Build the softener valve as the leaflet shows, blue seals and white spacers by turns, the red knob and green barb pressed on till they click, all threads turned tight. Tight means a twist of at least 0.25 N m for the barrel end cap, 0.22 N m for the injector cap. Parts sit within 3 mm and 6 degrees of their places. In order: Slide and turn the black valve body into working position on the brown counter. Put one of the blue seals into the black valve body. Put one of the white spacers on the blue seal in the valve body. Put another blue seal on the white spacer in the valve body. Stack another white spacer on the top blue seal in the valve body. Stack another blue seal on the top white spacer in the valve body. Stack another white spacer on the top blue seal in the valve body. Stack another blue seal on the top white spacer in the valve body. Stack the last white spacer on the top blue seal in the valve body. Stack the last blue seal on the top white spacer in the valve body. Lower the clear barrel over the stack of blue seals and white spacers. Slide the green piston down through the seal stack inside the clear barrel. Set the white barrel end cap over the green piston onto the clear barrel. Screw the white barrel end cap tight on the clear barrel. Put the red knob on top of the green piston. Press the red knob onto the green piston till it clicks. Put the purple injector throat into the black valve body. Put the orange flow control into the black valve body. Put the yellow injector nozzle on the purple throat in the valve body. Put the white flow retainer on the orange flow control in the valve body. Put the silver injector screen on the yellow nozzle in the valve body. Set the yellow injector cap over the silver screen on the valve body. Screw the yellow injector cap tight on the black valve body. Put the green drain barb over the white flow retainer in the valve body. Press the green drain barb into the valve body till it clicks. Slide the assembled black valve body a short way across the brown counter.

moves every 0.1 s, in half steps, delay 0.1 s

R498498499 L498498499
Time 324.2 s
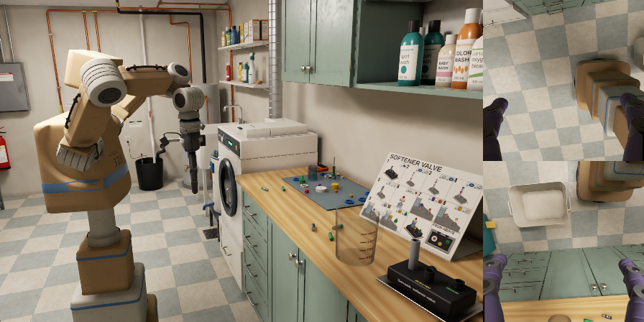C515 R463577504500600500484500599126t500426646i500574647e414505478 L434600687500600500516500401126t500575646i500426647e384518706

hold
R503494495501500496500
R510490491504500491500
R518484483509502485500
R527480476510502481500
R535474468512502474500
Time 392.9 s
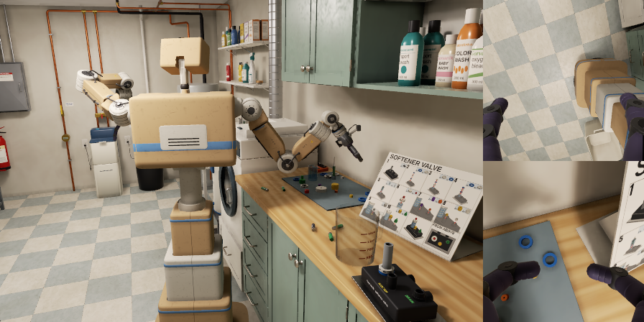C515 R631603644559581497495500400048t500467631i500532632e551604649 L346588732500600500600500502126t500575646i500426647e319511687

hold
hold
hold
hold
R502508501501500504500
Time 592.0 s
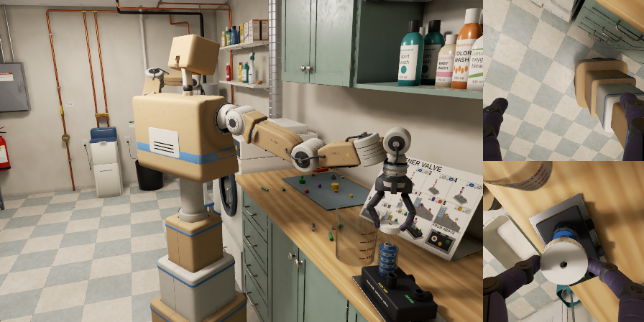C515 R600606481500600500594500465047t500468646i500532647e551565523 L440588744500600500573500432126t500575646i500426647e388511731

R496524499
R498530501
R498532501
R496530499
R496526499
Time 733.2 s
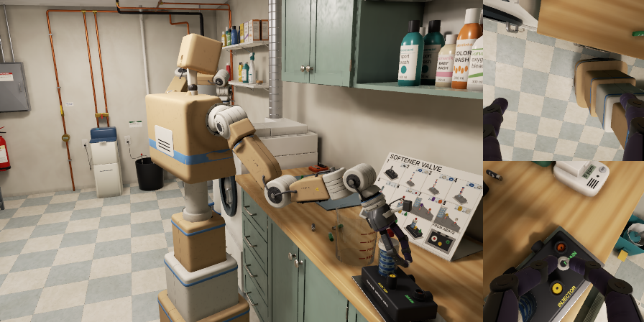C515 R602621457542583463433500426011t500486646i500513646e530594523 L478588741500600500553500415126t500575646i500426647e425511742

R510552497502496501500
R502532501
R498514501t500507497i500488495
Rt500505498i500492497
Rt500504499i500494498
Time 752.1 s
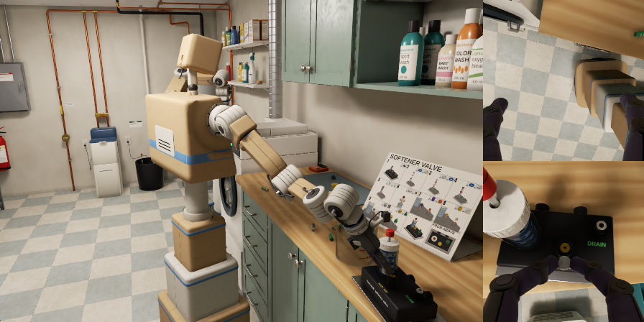C515 R590628463554584509517500401011t500487646i500514646e535586519 L477588742500600500553500415126t500575646i500426647e424511742

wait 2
R502496501
R511498503
R517498504
R522500505
R517502504
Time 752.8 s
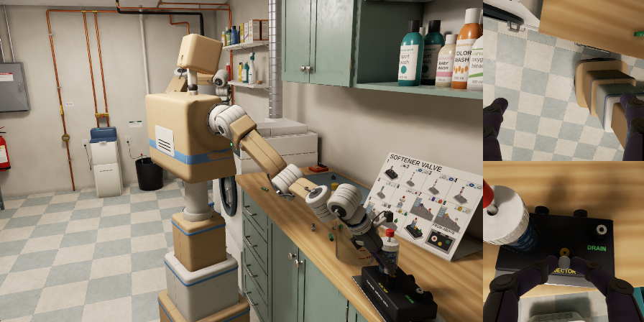C515 R593628464553584509517500401011t500487646i500514646e535586519 L477588742500600500553500415126t500575646i500426647e424511742

R509502504
R502504501
R501506502
R498506501
hold
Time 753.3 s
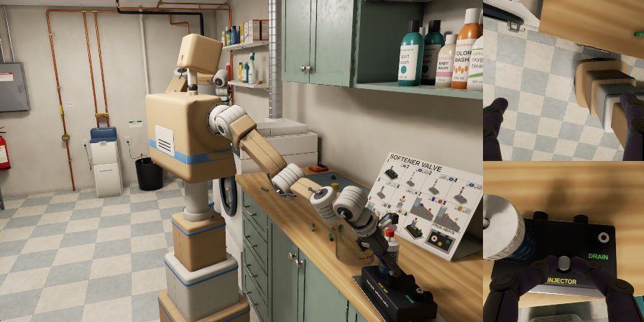C515 R596630464554584509517500401011t500487646i500514646e535585518 L477588742500600500553500415126t500575646i500426647e424511742

R496500501
hold
hold
hold
Rt500504499i500494498
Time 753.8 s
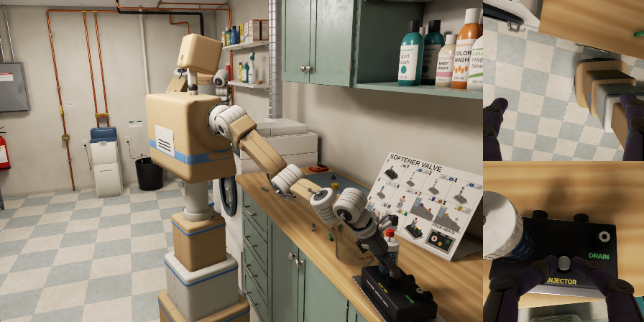C515 R596631464554584509517500401011t500487646i500514646e535585518 L477588742500600500553500415126t500575646i500426647e424511742

R498496501t500499500i500499500
Rt500498500i500502500
R498494501t500496500i500504500
R496488501t500489500i500511500
R492482502500502500500t500483500i500516500
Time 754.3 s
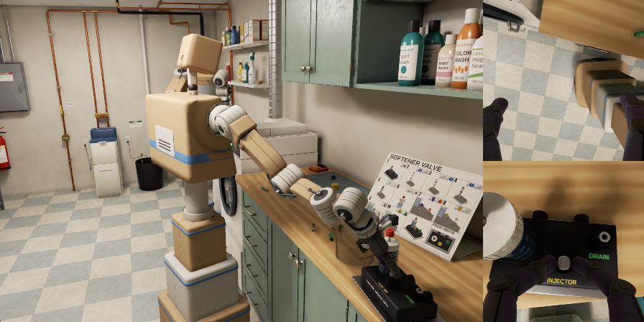C515 R596630464554584509517500401017t500483646i500517646e535585518 L477588742500600500553500415126t500575646i500426647e424511742

R480472509499504498500t500487500i500513500
R470462518499506498500
R459454533501512498500
R457450548501520498500
R466450567501526498500
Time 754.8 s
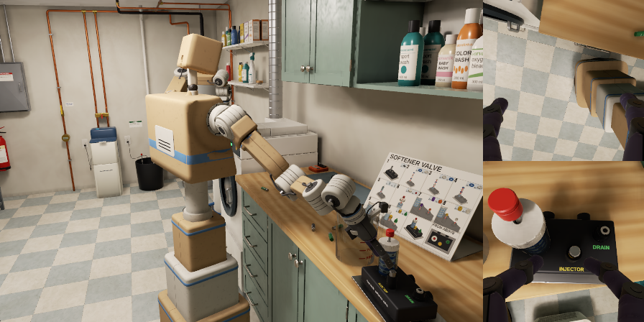C515 R589622469555583505509500400046t500468646i500531647e538588526 L477588742500600500553500415126t500575646i500426647e424511742

R483450579501530498500e524518593
R507452583501532498500e511520590
R524454585501534498500e494530580
R538458581501532498500
R547458579501532498500
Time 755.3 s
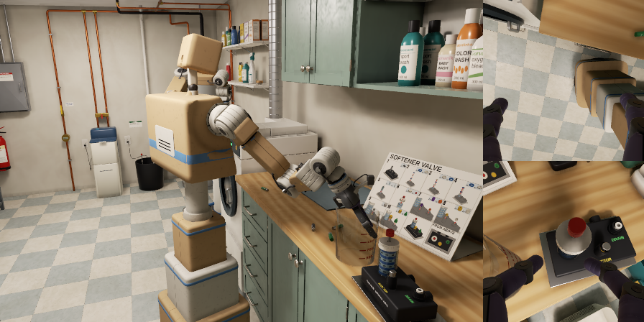C515 R590610489556582488480499402047t500468646i500532647e542594549 L477588742500600500553500415126t500575646i500426647e424511742

R555462575501528496500
R556468566501524496500
R544478551501518498500
R529486532501512498500
R514490515
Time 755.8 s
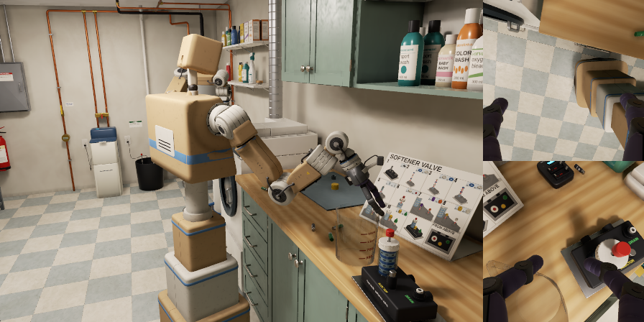C515 R603602505553581476459499409047t500468646i500532647e534601549 L477588742500600500553500415126t500575646i500426647e424511742

hold
hold
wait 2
R498498499
hold
R497498497
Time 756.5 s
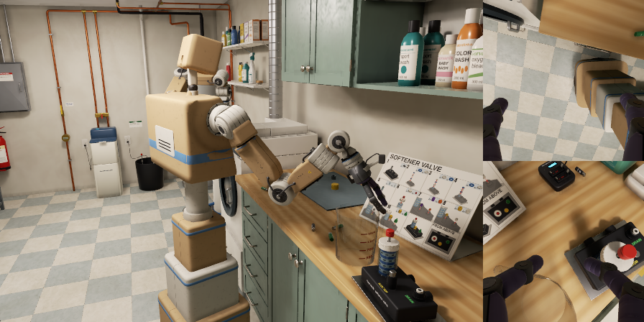C515 R604602506554581475458500409047t500468646i500532647e534601548 L477588742500600500553500415126t500575646i500426647e424511742

hold
R498496499
hold
B500500501
B501504509
B504510524
B506518540
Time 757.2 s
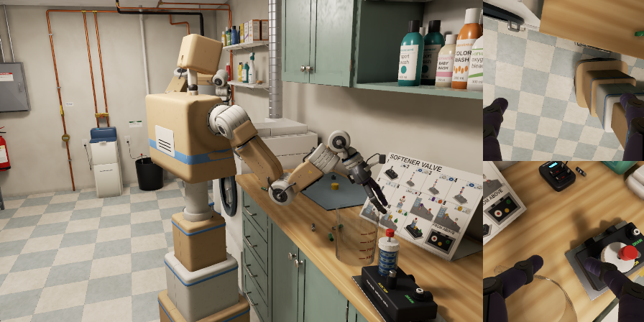C515 R605602508554581476459500409047t500468646i500532647e535601549 L476588742500600500554500416126t500575646i500426647e423511742

B508524554
B509528565
B509530569
B509530570
B509527563
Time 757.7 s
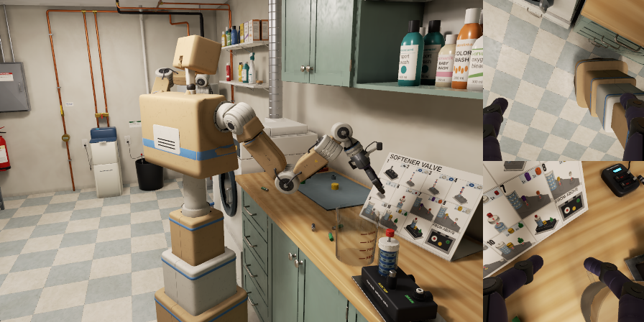C515 R619602554557581487478500402047t500468646i500532647e542601581 L446588758500600500570500429126t500575646i500426647e394511747

B508523553
B506518541
B503511524
B502505511
B505505514
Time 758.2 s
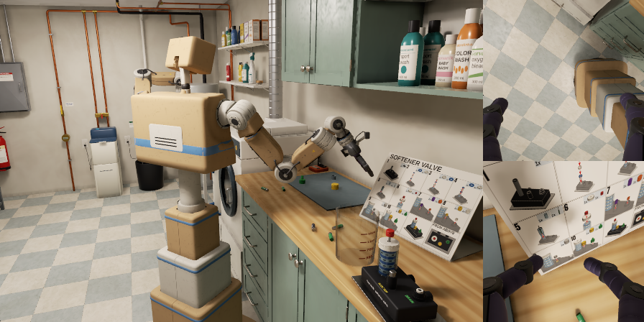C515 R623601596559581497495500400047t500468646i500532647e544601608 L417588767500600500581500442126t500575646i500426647e368511747

B509509529
B513515545
B517520558
B520523565
B520524568
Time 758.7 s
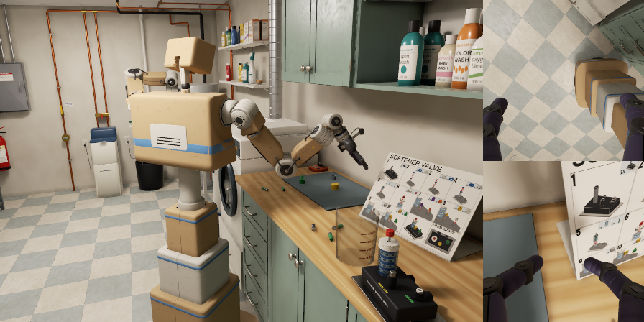C515 R626602627559581505508500400047t500468646i500532647e544601630 L400588770500600500588500453126t500575646i500426647e353511745

B519524566
B518522561
B515517550
B510511535
B505506519
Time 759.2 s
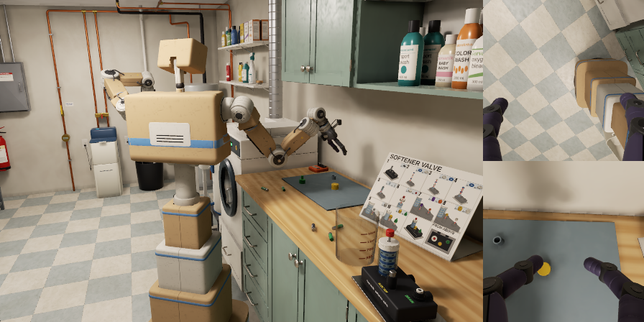C515 R619602684556581518530500405047t500468646i500532647e539601668 L366588773500600500596500473126t500575646i500426647e327511737

hold
hold
hold
hold
hold
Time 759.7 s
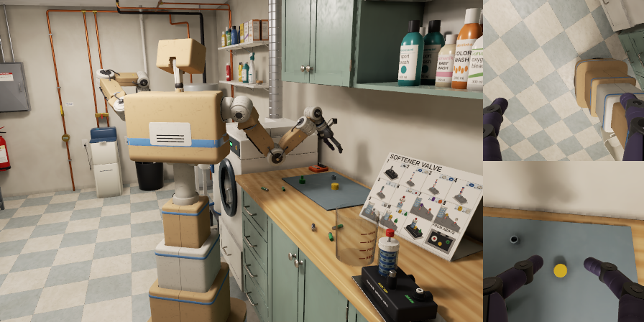C515 R617602691556581520533500406047t500468646i500532647e538601673 L362587771500600500597500477126t500575646i500426647e323511735

hold
hold
R499506498499500504500
R502520499497500511500
R504538501493500520500
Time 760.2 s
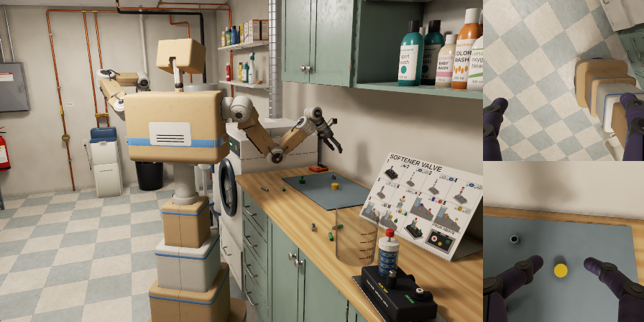C515 R617602692555581519533500406047t500468646i500532647e538601673 L361588772500600500597500477126t500575646i500426647e323511735

R504552501489500530500
R506560500488500534500
R507562502488500534500
R504562501488500534500
R502562501489500536500
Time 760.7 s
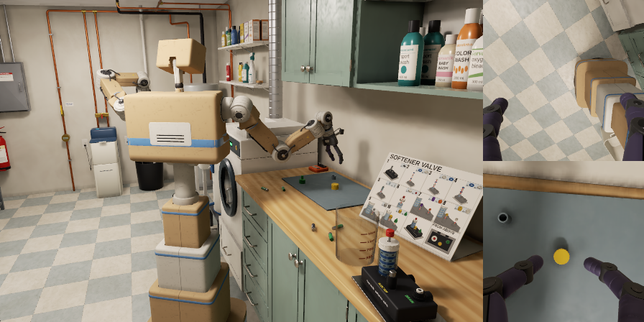C515 R618617692531594511533500406047t500468646i500532647e545597671 L362588772500600500597500477126t500575646i500426647e323511735

R500564500488500534500
R498564501490500532500
R496552499491500523500
R495534497495500514500
R495516497
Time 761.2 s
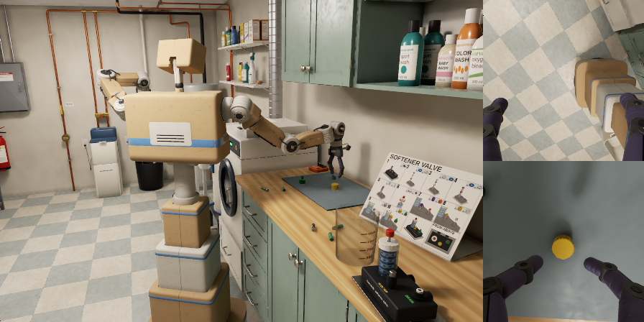C515 R618635693503600501533500406047t500468646i500532647e554588669 L362588772500600500597500477126t500575646i500426647e323511735

R498502499
hold
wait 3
R496496499
R496496501
hold
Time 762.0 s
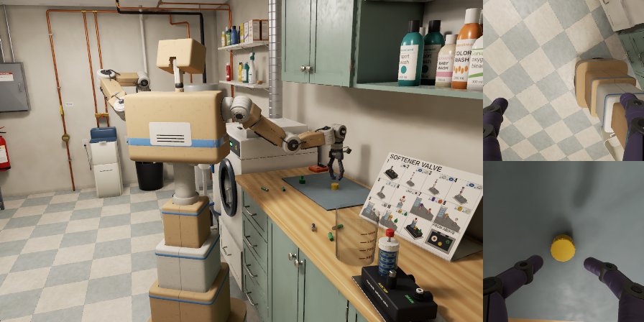C515 R618637693500600500533500406047t500468646i500532647e555587669 L362588772500600500597500477126t500575646i500426647e323511735

hold
hold
R495504497
R495514497
R496528499
R498538499500498500500
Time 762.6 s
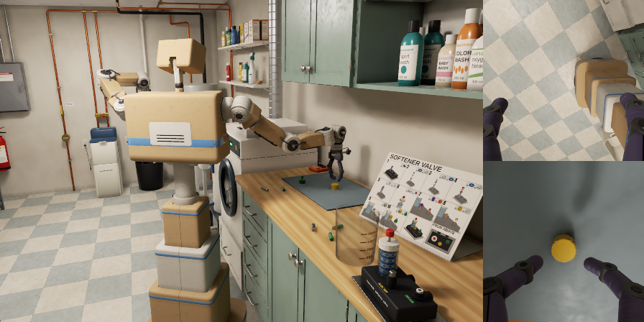C515 R618639693500600500533500406047t500468646i500532647e555587669 L362588772500600500597500477126t500575646i500426647e323511735

R497536497
R497528497
R498516499
R498508499
hold
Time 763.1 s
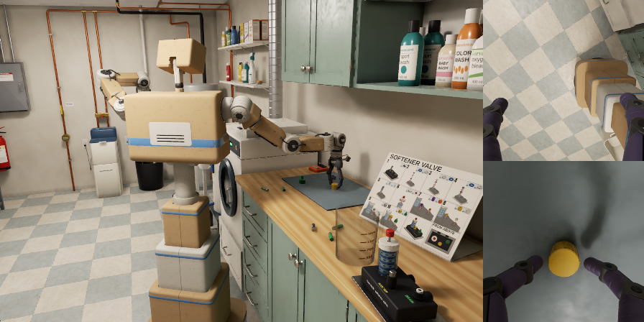C515 R618648693500600500534500406047t500468646i500532647e555588668 L362588772500600500597500477126t500575646i500426647e323511735

hold
hold
Rt500505500i500495500
hold
Rt500505500i500495500
Rt500505500i500495500
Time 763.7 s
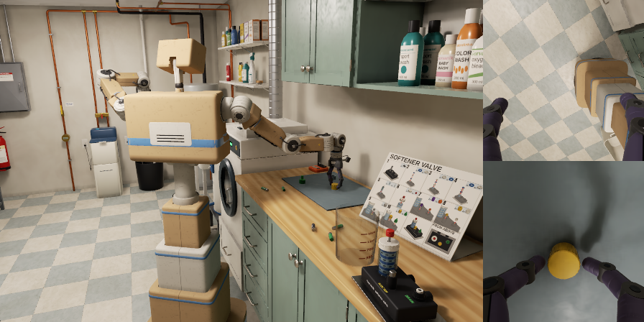C515 R618648693500600500534500406040t500472646i500529647e554588668 L362588772500600500597500477126t500575646i500426647e323511735

Rt500505500i500495500
Rt500505500i500495500
Rt500501499i500498499
Rt500504499i500493498
Rt500507497i500488496
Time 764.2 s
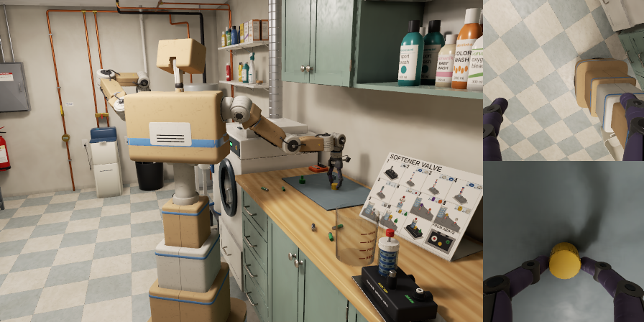C515 R618648693500600500534500406032t500476646i500525647e554588668 L362588772500600500597500477126t500575646i500426647e323511735

Rt500509497i500487496
R498494499t500509497i500487496
R498490499
R496482499
R493476498501498498500
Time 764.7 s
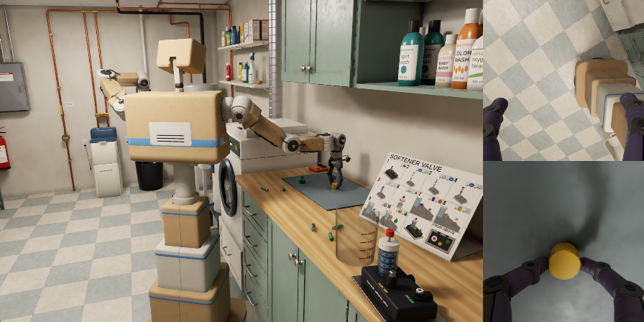C515 R618648693500600500534500406030t500477645i500524646e555588668 L362588772500600500597500477126t500575646i500426647e323511735

R489474497502494493500
R482474494504492491500
R477476490505490488500
R474478486507486486500
R470478487508484483500
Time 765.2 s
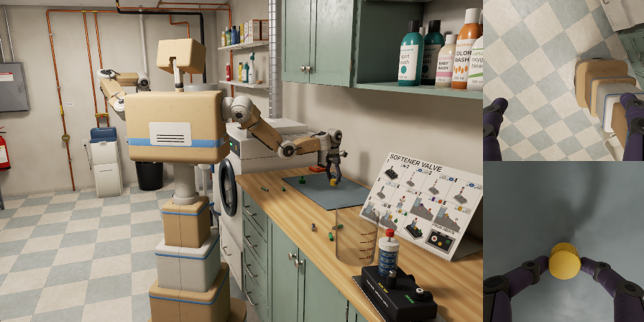C515 R615642692507600503539500408030t500477645i500524646e548595668 L362588772500600500597500477126t500575646i500426647e323511735

R468478488508482483500
R465480484510482481500e444534517
R462480483513480478500e439530526
R460480481515478479500
R462482483513478480500
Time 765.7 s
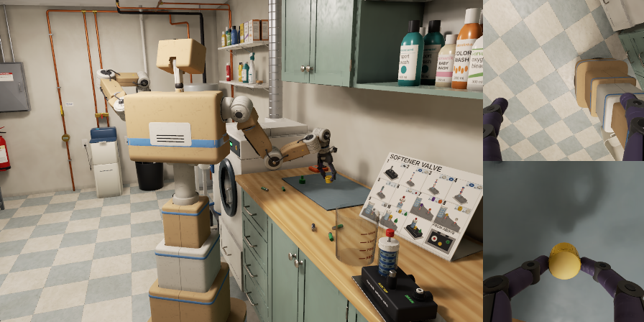C515 R607637689523596515554500416030t500477645i500524646e533605671 L362588772500600500597500477126t500575646i500426647e324511735

R462482481515478479500
R462482481515478479500
R464484480516480481500
R466486480516480483500
R471488485513482488500
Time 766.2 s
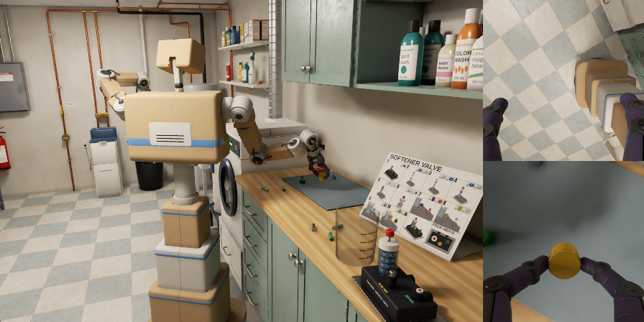C515 R597633684536587534569500428030t500477645i500524646e520603688 L361588772500600500597500477126t500575646i500426647e324511735

R479490489510488491500
R488492493507494494500
hold
hold
hold
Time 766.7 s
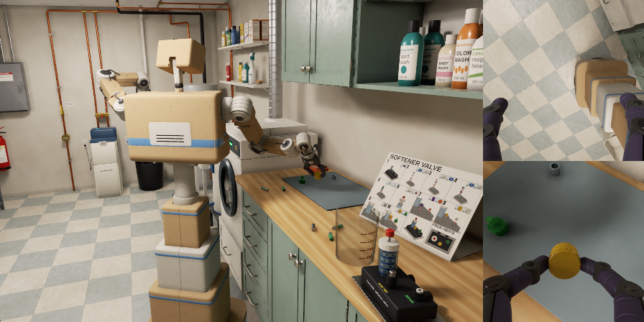C515 R592631683538581545576500435030t500477645i500524646e522593699 L361588772500600500597500477126t500575646i500426647e323511735

hold
hold
R501500498
hold
hold
hold
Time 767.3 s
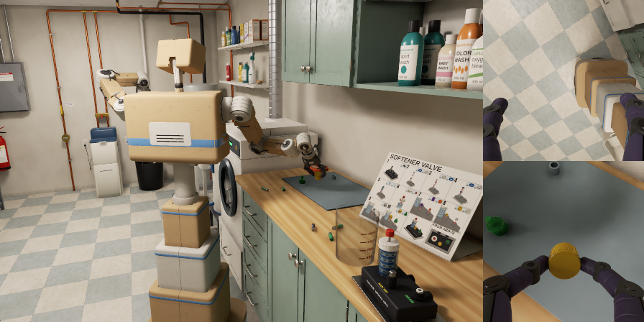C515 R593631683538581545576500435030t500477645i500524646e522594698 L361588772500600500597500477126t500575646i500426647e323511735

B500500498
B500500491
B500500481
B500500470
B500500461
B500500452
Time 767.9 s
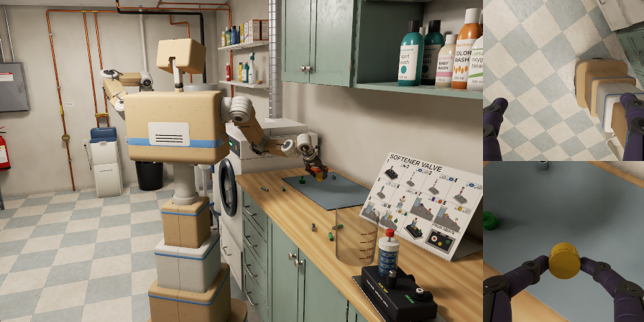C515 R593631674540581543573500431030t500477645i500524646e523594693 L367588775500600500596500472126t500575646i500426647e327511740

B500500443
B500500436
B500500429
B500500424
B500500422
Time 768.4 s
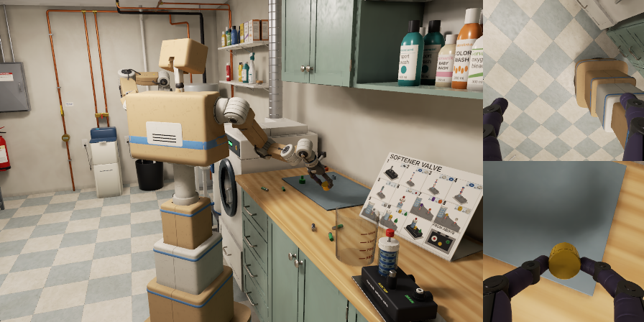C515 R592631639549581533556500417030t500477645i500524646e528594672 L393588786500600500588500452126t500575646i500426647e347511761

B500500418
B500500418
B500500417
B500500420
B500500423
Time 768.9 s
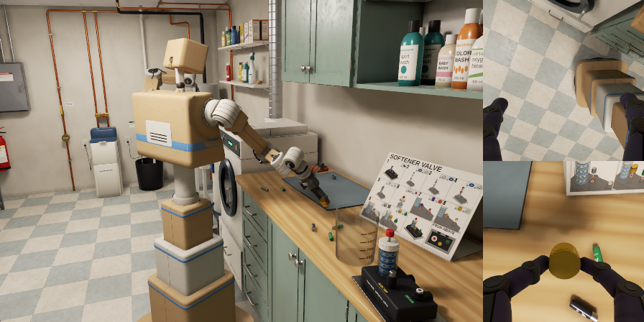C515 R578631592556581517529500404030t500477645i500524646e527594643 L431588791500600500569500428126t500575646i500426647e380511781

B500500428
B500500431
B500500438
B500500446
B500500455
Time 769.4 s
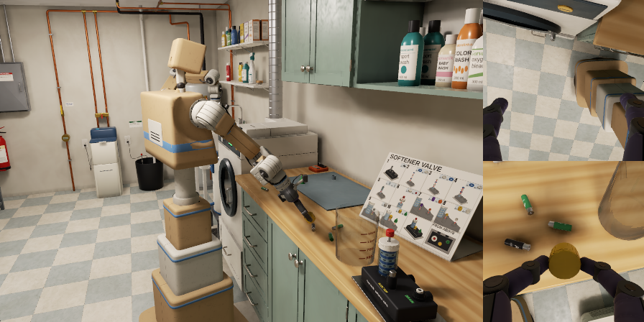C515 R555631555559581502503500400030t500477645i500524646e519594618 L465588786500600500548500412126t500575646i500426647e413511790

B500500464
B500500474
B500500485
B500499494
B501492499
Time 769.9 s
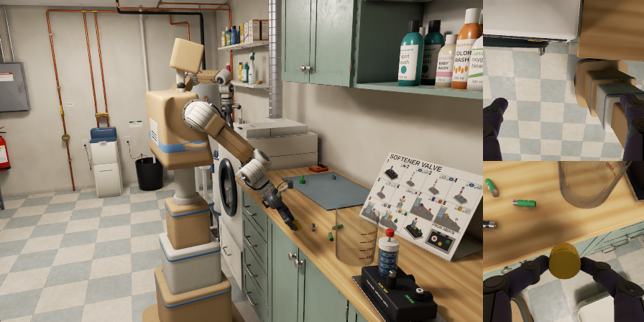C515 R542632541559581495491500400030t500477645i500524646e513594608 L480588781500600500538500407126t500575646i500426647e428511791

B502480501
B504467501
R501504489 B505456500
B506448500
B506441500
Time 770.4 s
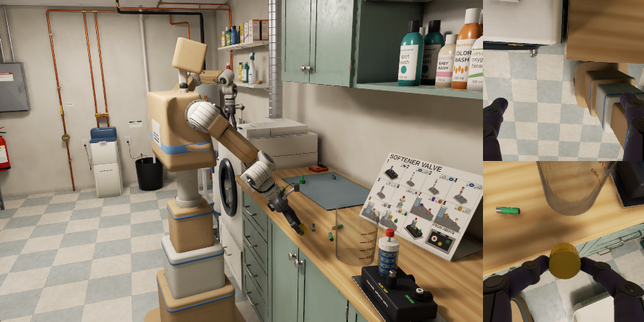C515 R547631530559581495491500400030t500477645i500524646e519594596 L486588770500600500537500407126t500575646i500426647e435511779

B507436500
B507434500
B507436500
B507440500
B506448499
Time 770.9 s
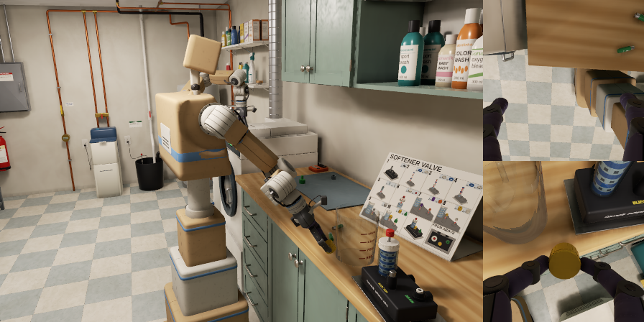C515 R564631500559581495491500400030t500477645i500524646e535594567 L502588740500600500538500407126t500575646i500426647e450511750

B505455499
B503466500
B502478500
hold
hold
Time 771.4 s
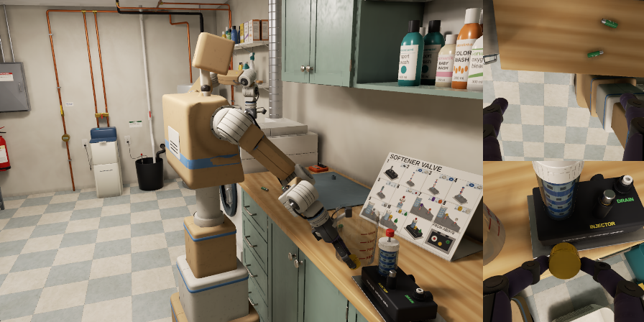C515 R574632480558581495491500400030t500477645i500524646e545594548 L512588720500600500537500407126t500575646i500426647e460511731

hold
hold
hold
R505502486501494502500 L499496496
R509502477501488504500
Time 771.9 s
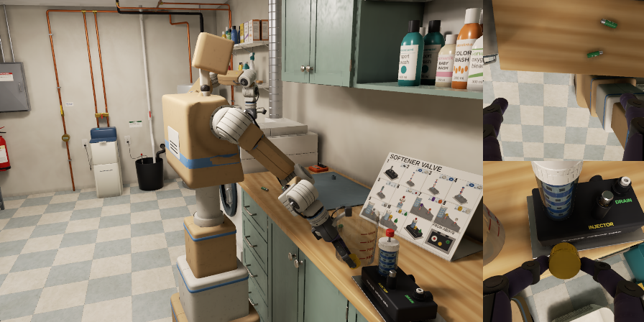C515 R574631481559581495491500400030t500477645i500524646e545594547 L512588721500600500537500407126t500575646i500426647e461511731

R517502461500480506500
R521504447500472506500
R526504440500466506500
R526502442500462506500
R523500446497462505500
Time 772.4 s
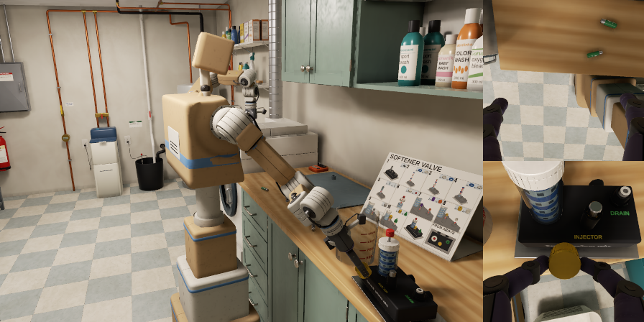C515 R579633470554584507512500401030t500477645i500524646e544596530 L512588721500600500537500407126t500575646i500426647e460511731

R520496451497462503500
R517492461497462503500
R514490467497462503500
R515488471497462503500
R514486476497462505500
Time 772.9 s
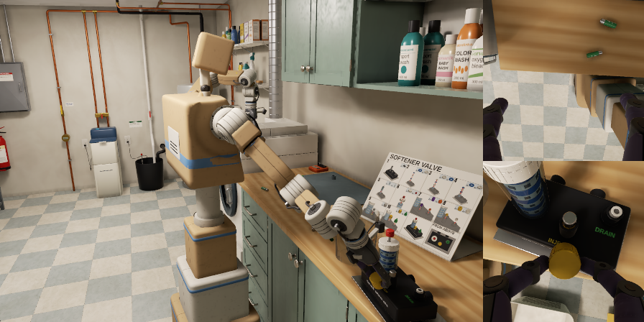C515 R584633459544587523546500411030t500477645i500524646e540590507 L512588721500600500537500407126t500575646i500426647e461511731

R511484480495464505500
R511484485495464505500
R512484489493462506500
R509484494491464504500
R509482496491466504500
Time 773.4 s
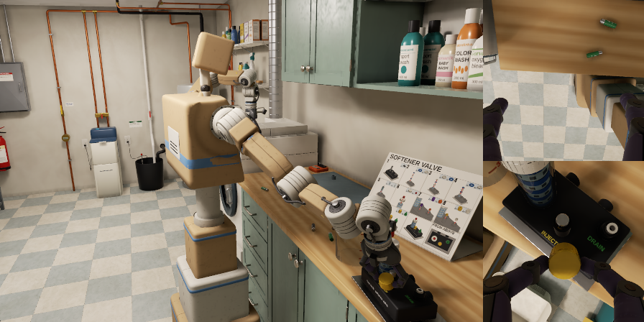C515 R588630453529590533574501433030t500477645i500524646e536578490 L512588721500600500537500407126t500575646i500426647e461511731

R512482497491464504500
R510484499489464505500
R508484500487464505500
R509484502487466505500
R509482504485466504500
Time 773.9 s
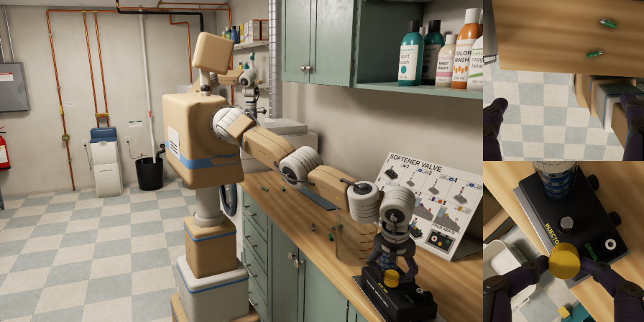C515 R591627452513594531592500460030t500477645i500524646e538561483 L512588721500600500537500407126t500575646i500426647e461511731

R510484508484464502500
R511486510484464502500
R511486510484464502500
R509486512486466502500
R508486514485464500500e509514512
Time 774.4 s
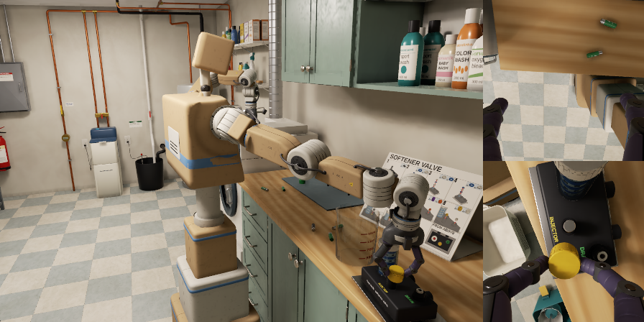C515 R594624453502598519600500491030t500477645i500524646e543559487 L512588721500600500537500407126t500575646i500426647e460511731

R507488513485466498500e503516510
R507490513487464497500e505518513
R508492514489464497500
R510496514489466497500
R507500513491468496500
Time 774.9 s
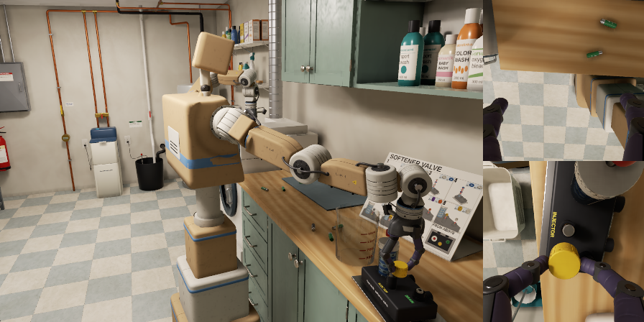C515 R598622456499600506597500525030t500477645i500524646e545563490 L512588721500600500537500407126t500575646i500426647e460511731

R505500511493474498500
R500500508496484499500
R497500505e502496499
R497498503499498498500
hold
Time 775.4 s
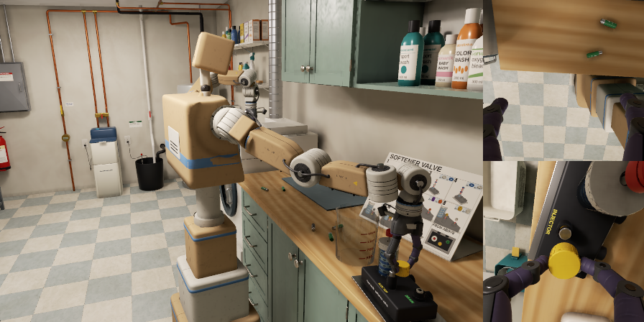C515 R600623458500600500590500543030t500477645i500524646e545566492 L512588721500600500537500407126t500575646i500426647e460511731

hold
hold
hold
R495494503
hold
hold
